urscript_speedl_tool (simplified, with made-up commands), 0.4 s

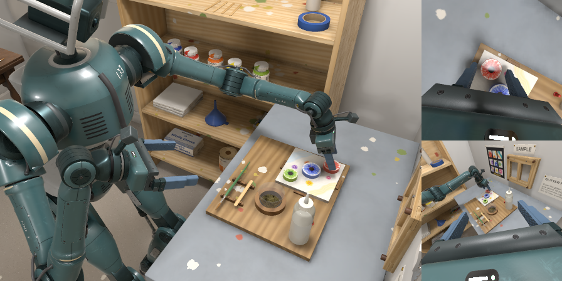R -83 556 548, 84 38 40, 44 -3 -90, 110. L 354 833 824, 35 93 -11, -29 0 -96, 63. Base. Camera 1726, -2 67 74, 100 3 0

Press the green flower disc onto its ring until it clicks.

right: speedl(in_tool([0.000, 0.000, 0.000, 0.00, 0.00, 0.00]), a=5)
right: rq_move(0)
left: speedl(in_tool([-0.062, 0.043, -0.022, -0.03, -0.01, 0.08]), a=5)
left: rq_move(202)
set_base([0.000, 0.000, 0.000])
